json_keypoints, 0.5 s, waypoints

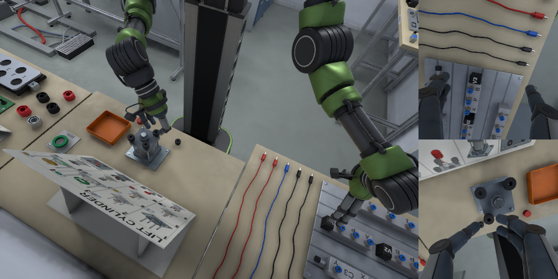R 447 11 154, -3 -5 -100, -29 -95 5, 27, tips 0 -23 146, 12 21 146, -12 21 147. L 442 594 140, 0 0 -100, -100 0 0, 126, tips 0 75 145, 12 -74 147, -12 -74 147. Base. Camera 807 267 726, -56 -12 -82, -35 93 10
{"right": {"points": [450.3, 16.7, 273.3, 454.0, 33.6, 152.3, 440.2, -11.3, 154.7], "thumb": [0.0, -22.8, 145.7], "index": [11.5, 21.3, 146.3], "middle": [-11.5, 21.3, 146.8]}, "left": {"points": [442.1, 593.9, 259.6, 368.8, 593.6, 139.7, 514.9, 593.7, 139.4], "thumb": [0.0, 75.2, 145.4], "index": [11.5, -74.1, 146.5], "middle": [-11.5, -74.1, 146.5]}, "base": [0.0, 0.0, 0.000]}

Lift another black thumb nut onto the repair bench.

{"right": {"points": [452.1, 15.9, 256.1, 461.8, 29.8, 135.1, 434.4, -8.1, 137.6], "thumb": [0.0, -22.8, 145.6], "index": [11.5, 21.4, 146.3], "middle": [-11.5, 21.1, 146.8]}, "left": {"points": [442.4, 594.0, 259.3, 369.0, 593.7, 139.5, 515.1, 593.8, 139.1]}, "base": [0.2, 0.1, 0.000]}
